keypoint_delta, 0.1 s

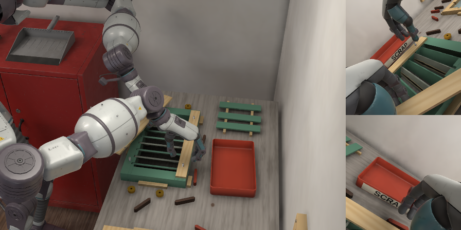R 31 1070 1123, -1 100 -1, 98 1 -18, 50, tips 21 23 153, 34 93 155, 9 94 155. L -108 1090 1326, 0 100 1, -87 0 49, 31, tips 21 -31 153, 33 -82 155, 9 -83 154. Base. Camera 1167, 0 63 78, 100 1 0

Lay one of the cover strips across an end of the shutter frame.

R500499500496501501505501499t500500500i500500499m500500500 L522495536517500499478500496t501487497i499507498m500505498 B500500500
